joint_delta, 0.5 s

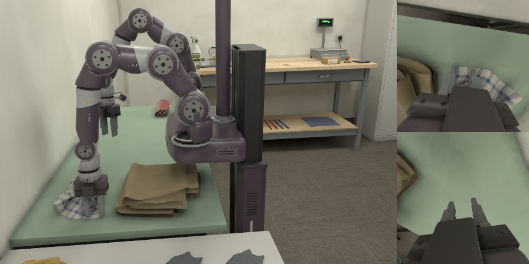R joints -2 15 27 108 0 29 -61, 398 -179 292, 1 0 -100, 89 -46 0, 40. L joints 9 31 39 101 0 9 81, 377 237 163, 0 0 -100, 100 -1 0, 34. Torso joints 717. Base. Camera 75 1228 759, -3 -95 -32, -100 4 -2

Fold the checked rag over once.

R500501499499500502501500 L499515492487507511494486 B500500500
